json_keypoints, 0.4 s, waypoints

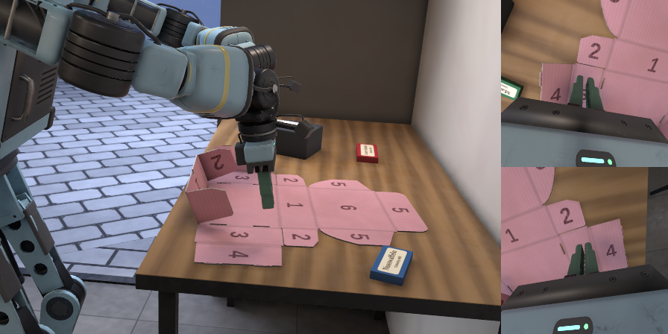R 554 -178 87, 18 -1 -98, -5 -100 0, 4. L 556 189 84, 19 0 -98, 1 -100 0, 7. Base. Camera 530 -1164 480, -1 95 -32, 100 3 5
{"right": {"points": [532.4, -177.2, 204.6, 554.7, -165.8, 86.6, 553.4, -190.1, 86.5]}, "left": {"points": [533.0, 189.2, 201.7, 556.2, 175.3, 84.0, 556.0, 202.8, 83.9]}, "base": [0.0, 0.0, 0.000]}

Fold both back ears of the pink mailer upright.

{"right": {"points": [595.6, -212.1, 166.2, 596.3, -202.2, 46.2, 595.7, -222.2, 46.2]}, "left": {"points": [596.8, 222.5, 163.5, 598.9, 213.3, 43.4, 599.3, 233.8, 43.6]}, "base": [0.1, 0.0, 0.000]}
